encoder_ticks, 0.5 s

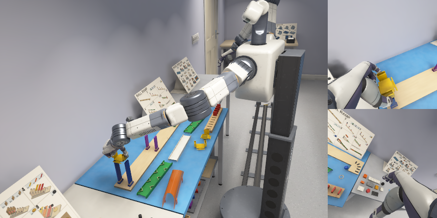R joints -7 146 -40 123 60 9 70, 409 -473 334, 0 0 -100, 100 0 0, 96, tips 15 -12 123, 21 106 124, 4 106 125, -13 107 122, -28 104 102. L joints 35 86 -56 61 -41 43 148, 480 656 196, 8 -37 -93, -98 -21 0, 47, tips 15 -5 125, 15 -89 126, 6 -45 63, -10 -42 56, -22 -42 51. Torso joints 789. Base. Camera -291 1254 842, 56 -71 -42, -81 -58 -9
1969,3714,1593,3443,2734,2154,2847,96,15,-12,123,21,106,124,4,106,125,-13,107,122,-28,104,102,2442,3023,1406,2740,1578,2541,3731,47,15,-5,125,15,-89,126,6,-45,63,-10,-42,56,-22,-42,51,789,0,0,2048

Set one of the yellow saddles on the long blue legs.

1969,3714,1594,3443,2734,2154,2847,96,15,-12,123,21,106,124,4,106,125,-13,107,122,-28,104,102,2432,3022,1404,2736,1593,2537,3716,31,14,-20,125,16,-74,125,6,-45,63,-10,-43,56,-21,-42,50,789,0,0,2048
